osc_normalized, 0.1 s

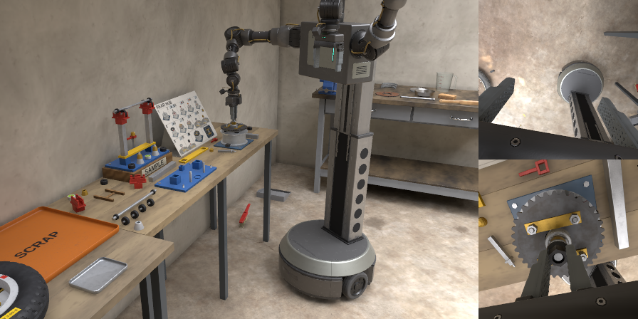R 391 -410 159, 0 0 -100, -85 -52 0, 21. L 448 373 540, 0 0 -100, 0 -100 0, 110. Base. Camera 1612 1609 785, -49 -80 -35, -85 53 0

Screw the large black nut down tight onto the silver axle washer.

[0.000, 0.000, 0.002, 0.000, 0.001, -0.021, 1.00, 0.000, 0.000, 0.000, 0.000, 0.000, 0.000, -1.00, 0.000, 0.000, 0.000]
